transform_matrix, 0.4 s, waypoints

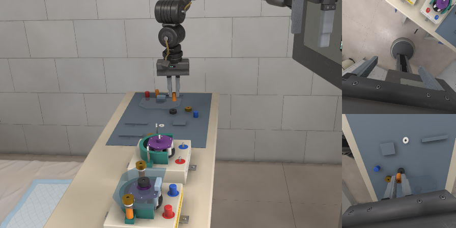R 461 -391 85, 1 -1 -100, 98 -22 1, 14. L 255 142 403, 0 0 -100, 0 -100 0, 110. Base. Camera 684 932 623, -14 -90 -42, -98 18 -4
right matrix: 0.216 0.976 0.007 0.461 0.976 -0.216 -0.009 -0.391 -0.007 0.009 -1.000 0.085; gripper: 0.014
left matrix: 1.000 0.000 0.000 0.255 0.000 -1.000 0.001 0.142 0.000 -0.001 -1.000 0.403; gripper: 0.110
base: 0.000 0.000 0.000

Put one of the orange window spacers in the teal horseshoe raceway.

right matrix: 0.129 0.992 0.007 0.514 0.992 -0.129 0.000 -0.252 0.001 0.007 -1.000 0.116; gripper: 0.000
left matrix: 1.000 0.000 0.000 0.256 0.000 -1.000 0.000 0.142 0.000 0.000 -1.000 0.403
